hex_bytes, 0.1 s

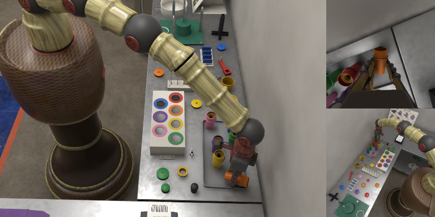R 248 1048 527, 0 100 0, -35 0 -94, 34. Camera 1093, 0 78 62, 100 0 0

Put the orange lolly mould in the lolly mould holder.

7E580A70B8118417E4C8F
